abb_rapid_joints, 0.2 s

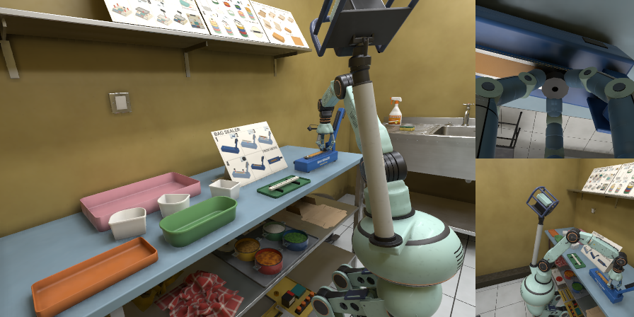R joints 45 21 83 9 68 60, 377 -364 90, 0 0 -100, -31 -95 0, 22, tips 0 -19 146, 16 10 146, -16 9 146. Torso joints 146. Base. Camera -306 971 435, 71 -66 -25, -69 -72 -7
MoveAbsJ [45.1,21.2,83.1,9.0,67.8,60.1], vmax, fine, tool0;
g_MoveTo 22.0;
Set_thumb [0.0,-18.9,146.0];
Set_index [16.4,10.2,145.8];
Set_middle [-16.5,8.9,146.1];
Set_torso [146.2];
Set_base [0.0,0.0,0.0];

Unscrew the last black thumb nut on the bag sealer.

MoveAbsJ [45.1,21.3,83.0,8.9,68.0,33.6], vmax, fine, tool0;
g_MoveTo 7.4;
Set_thumb [0.0,-12.0,143.0];
Set_index [8.4,4.2,141.8];
Set_middle [-6.5,3.9,141.1];
Set_base [0.1,0.0,0.0];
